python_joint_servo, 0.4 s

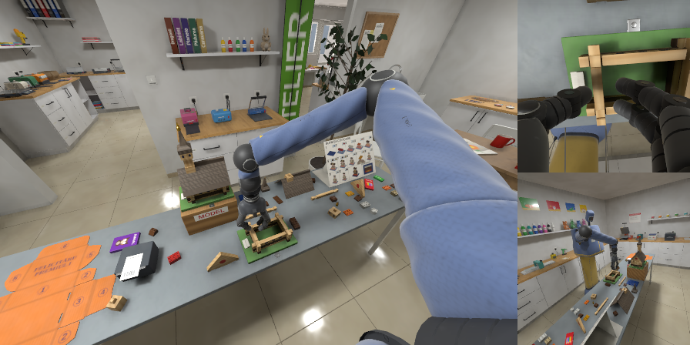R joints 104 29 -118 123 -69 -1 -91, 598 -109 120, 0 -5 -100, 3 -100 5, 28, tips 0 -26 176, 15 24 178, -15 24 178. Torso joints 682. Base. Camera 141 -24 772, 77 -18 -61, -22 -97 0
arm.servo_j([1.816, 0.507, -2.055, 2.154, -1.201, -0.021, -1.582])
arm.gripper.move(0.028)
arm.move_thumb(0.000, -0.026, 0.176)
arm.move_index(0.015, 0.024, 0.178)
arm.move_middle(-0.015, 0.024, 0.178)
torso.move(0.682)
base.move(0.000, 0.000, 0.000)

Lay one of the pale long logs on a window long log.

arm.servo_j([1.797, 0.567, -2.030, 2.026, -1.225, 0.037, -1.218])
